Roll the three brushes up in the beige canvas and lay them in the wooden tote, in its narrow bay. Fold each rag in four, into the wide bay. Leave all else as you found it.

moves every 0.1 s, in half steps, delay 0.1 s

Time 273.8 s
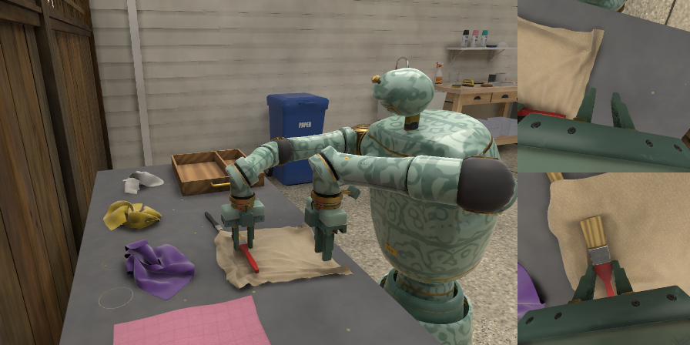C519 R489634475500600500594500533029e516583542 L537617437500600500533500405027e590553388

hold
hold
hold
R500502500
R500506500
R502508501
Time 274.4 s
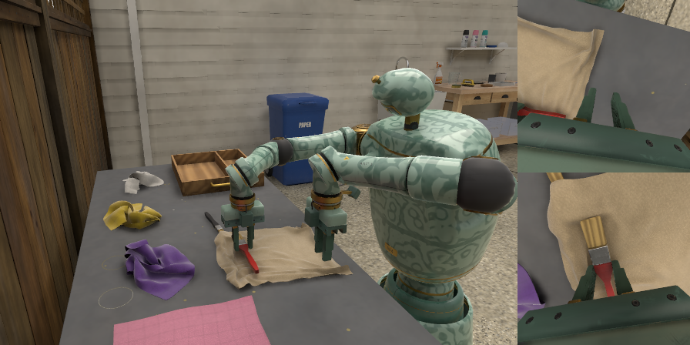C519 R489635475500600500594500533029e516583542 L537617437500600500533500405027e590553388

R502508501
R501510503
R499508502
R500506500
hold
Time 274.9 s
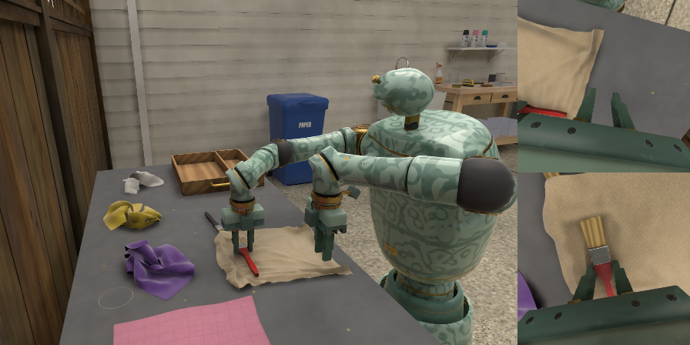C519 R489637475500600500595500533029e516585542 L537617437500600500533500405027e590553388

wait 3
R502498501500498500506
R502494501
R501488503501500498510
R501476503501500498508
R500468504500500500497
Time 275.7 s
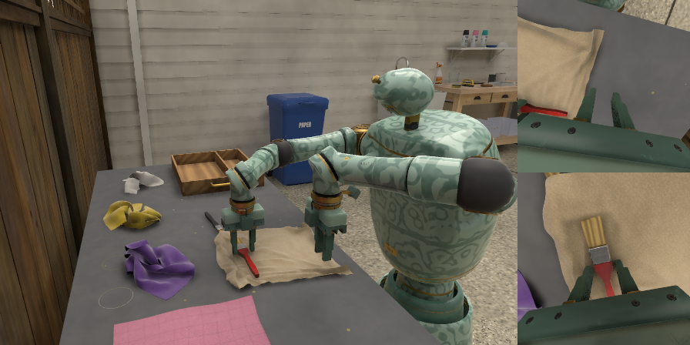C519 R489636475500600500594500533039e517584542 L537617437500600500533500405027e590553388

R496460511
R487462523500498500500
R477470538500496500500
R469480553502494501500
R462488567500492500500
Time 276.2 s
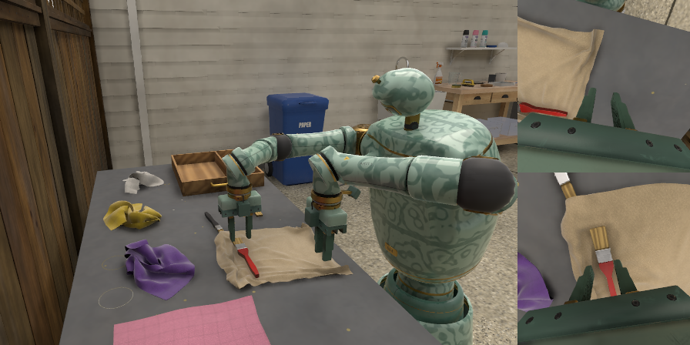C519 R486628480500600500594500535036e515580546 L537617437500600500533500405027e590553388

R457494574500492500500
R456498577500492500500
R456498577500492500500
R456496577502492501500
R459498574502494501497
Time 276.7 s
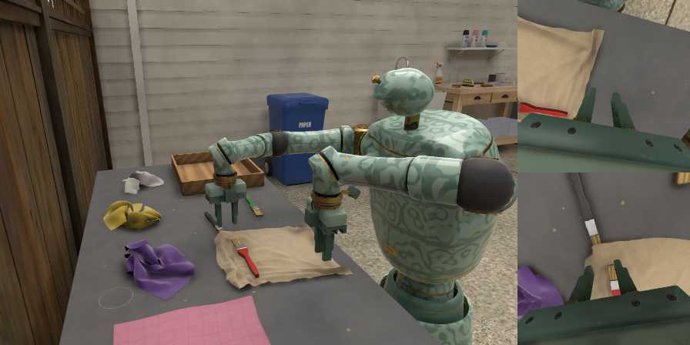C519 R475626498500600500591500542036e514581559 L537617437500600500533500405027e590553388

R465506564500494500500
R472514551500496500500
R480520537
R489522524
R495518513
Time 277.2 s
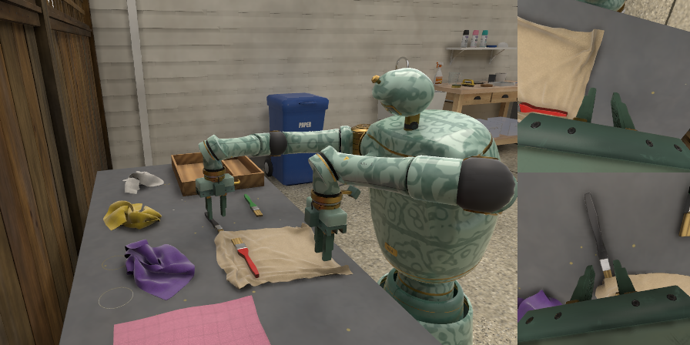C519 R466629513501600500589499546033e514583566 L537617437500600500533500405027e590553388

R500512506
R501506503
R500500500500498500500
R500498500
hold
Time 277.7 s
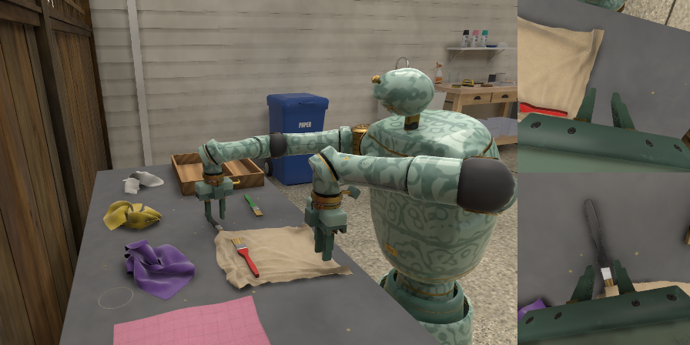C519 R465632515501600500589499546033e514585567 L537617437500600500533500405027e590553388

R502500501
R502504501
R502510501
R502518501499502502500
R502524501
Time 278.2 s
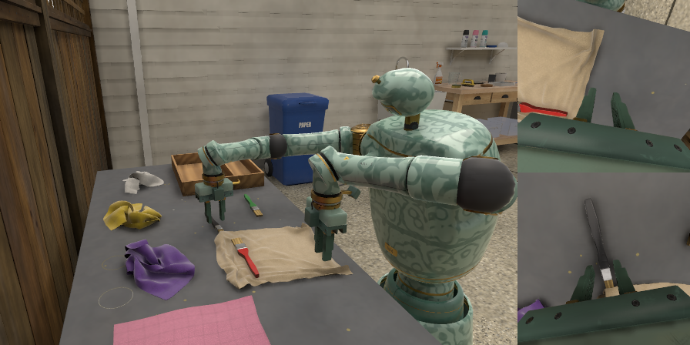C519 R465634515500600500589499546033e514585567 L537617437500600500533500405027e590553388

R502522501
R501514498
R503506499
hold
hold
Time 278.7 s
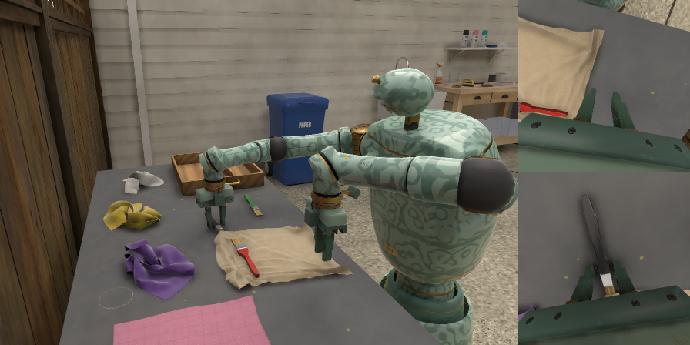C519 R465638515500600500589500545033e514588568 L537617437500600500533500405027e590553388

hold
R500498500500500500495
hold
R500498500500500500495
hold
R502498501502500501495
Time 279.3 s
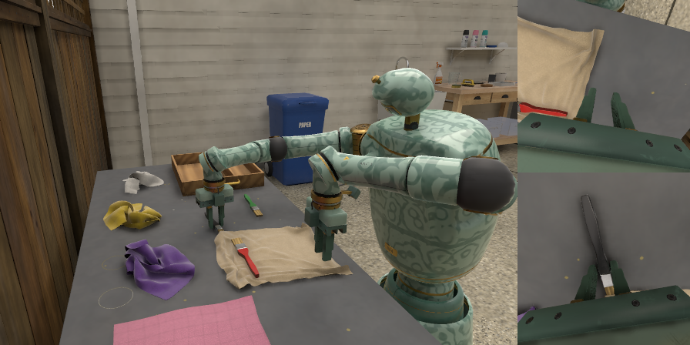C519 R465638515500600500589500545024e514588568 L537617437500600500533500405027e590553388

hold
R502500501499500502495
hold
hold
hold
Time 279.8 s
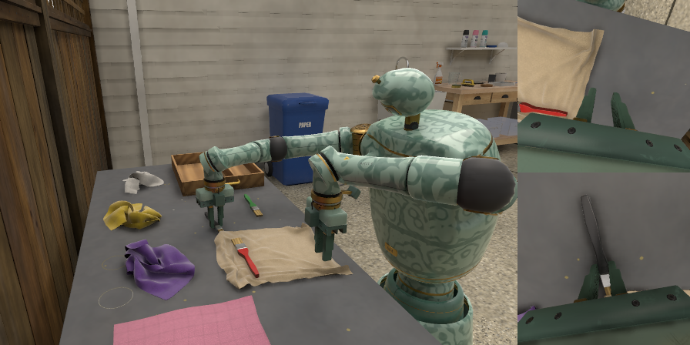C519 R465638515499600500589501545017e514588568 L537617437500600500533500405027e590553388

R499500504501500498495
R496498509
R491498518
R488496527
R490488526
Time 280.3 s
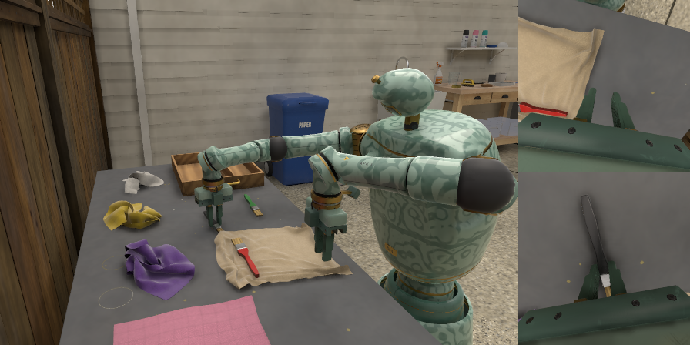C519 R463638518500600500589500545017e514588569 L537617437500600500533500405027e590553388

R494480521
R499466513
R506456502
R517456483501502498500
R529466464
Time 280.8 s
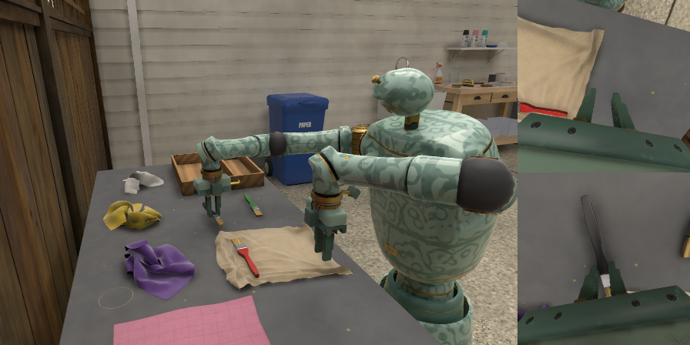C519 R463630521500600500589500545017e514585571 L537617437500600500533500405027e590553388

R542478441500504500500
R548490429498506499500
R552496424498508499500
R553496422500508500500
R556496419500506500500
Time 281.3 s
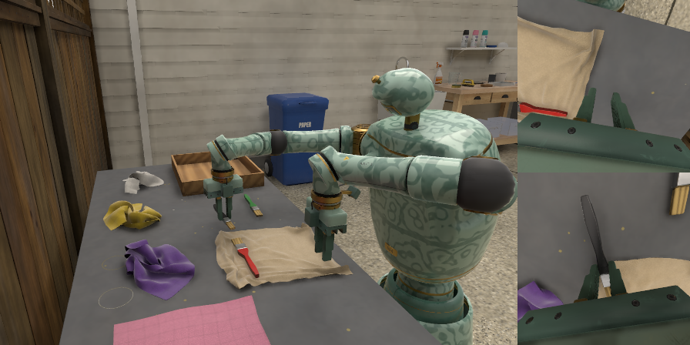C519 R476627502500600500592500540017e514581563 L537617437500600500533500405027e590553388

R556496421499506497500
R553496422498506499500
R552496424500506500500
R553498422500506500500
R552498424500508500500
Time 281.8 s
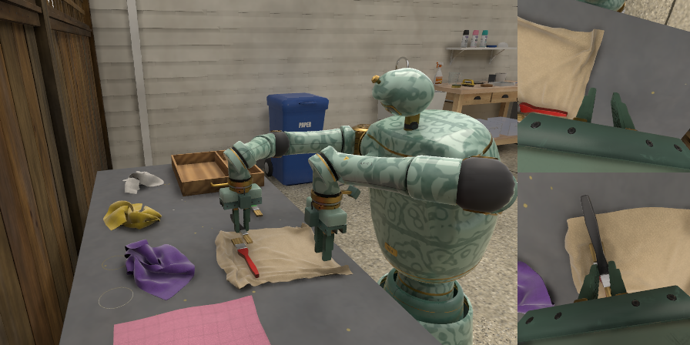C519 R489626484500600501594499535017e514579553 L537617437500600500533500405027e590553388

R544506433
R533514446498504499500
R522526464498502499500
R514532475
R506526485
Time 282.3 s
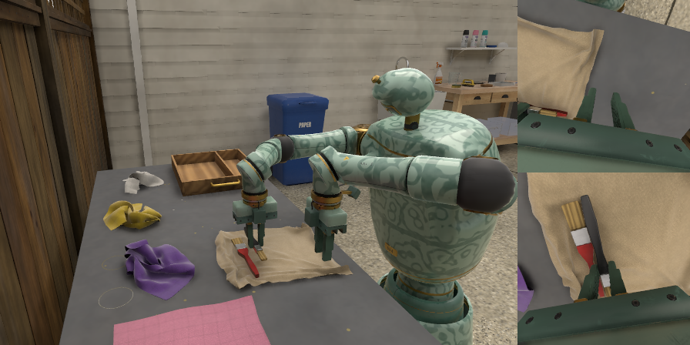C519 R498631469501600500595499531017e517581539 L537617437500600500533500405027e590553388

R504516491
R503506497
hold
hold
R500500500
hold
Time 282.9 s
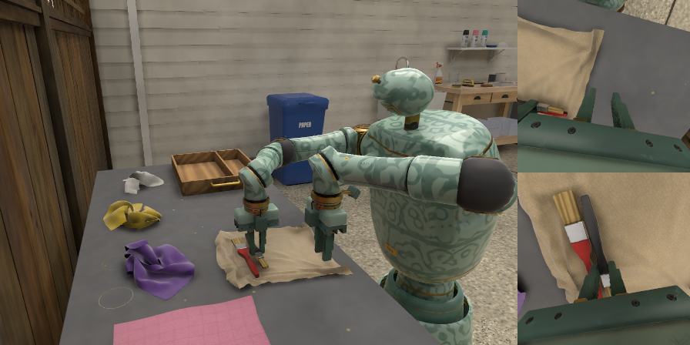C519 R499633468501600500595499531017e518583538 L537617437500600500533500405027e590553388

hold
R502502501
R502506501
R502510501
R500510500
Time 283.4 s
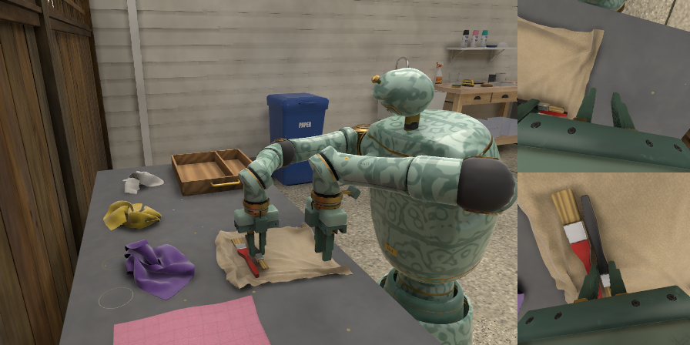C519 R499635468501600500595499532017e518583537 L537617437500600500533500405027e590553388

R500510500499500502500
R502508501
R501498503500500500500
hold
hold
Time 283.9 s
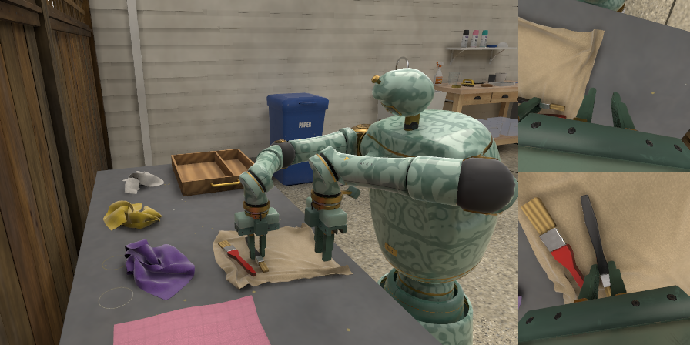C519 R498636468500600500595500532017e518584538 L537617437500600500533500405027e590553388

hold
hold
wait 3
R502500501
R504502501
R505504504
